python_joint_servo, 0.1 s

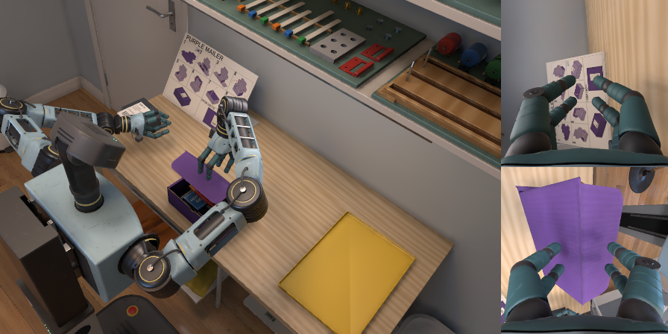R joints 110 12 -95 70 -55 106 61, 445 -26 1021, -32 0 -95, -95 0 32, 64, tips 19 -40 131, 19 40 131, -19 40 131, -19 -40 131. L joints 54 95 -81 115 66 14 13, 535 335 917, 88 -44 -20, -18 9 -98, 23, tips 18 20 131, 19 -20 131, -19 -19 131, -19 20 131. Torso joints 608. Base. Camera -202 -689 2031, 53 43 -73, 69 -72 8
right.servo_j([1.922, 0.216, -1.655, 1.216, -0.967, 1.846, 1.056])
right.gripper.move(0.064)
right.move_thumb(0.019, -0.040, 0.131)
right.move_index(0.019, 0.040, 0.131)
right.move_middle(-0.019, 0.040, 0.131)
right.move_ring(-0.019, -0.040, 0.131)
left.servo_j([0.945, 1.651, -1.413, 2.012, 1.148, 0.243, 0.235])
left.gripper.move(0.023)
left.move_thumb(0.018, 0.020, 0.131)
left.move_index(0.019, -0.020, 0.131)
left.move_middle(-0.019, -0.019, 0.131)
left.move_ring(-0.019, 0.020, 0.131)
torso.move(0.608)
base.move(0.000, 0.000, 0.000)

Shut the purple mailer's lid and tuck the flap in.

right.servo_j([1.917, 0.236, -1.660, 1.265, -0.977, 1.818, 1.074])
right.move_thumb(0.019, -0.041, 0.131)
left.gripper.move(0.024)
left.move_index(0.019, -0.021, 0.130)
left.move_middle(-0.019, -0.020, 0.131)
